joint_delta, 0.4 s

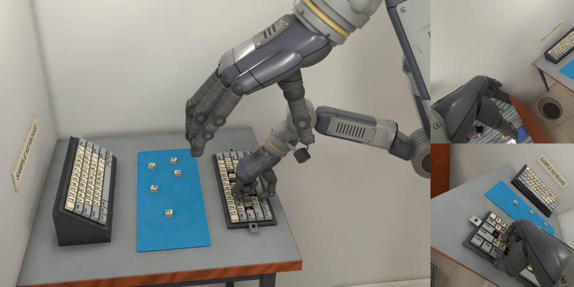R joints 18 -10 -11 110 8 -69 -17, 397 -200 15, -7 -1 -100, 99 15 -7, 9, tips 18 29 106, 18 63 106, 6 43 74, -10 40 66, -22 39 59. L joints 54 94 -36 99 75 -115 35, 453 275 475, 0 0 -100, -100 0 0, 96, tips 15 12 123, 21 -106 124, 4 -106 125, -13 -107 122, -28 -104 102. Torso joints 676. Base. Camera 498 743 750, -1 -85 -52, -100 1 0

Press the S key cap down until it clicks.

R500495503525510495495501t499500500i499502502m500501499r500500500l501501500 L500501501500500499500500 B500500500
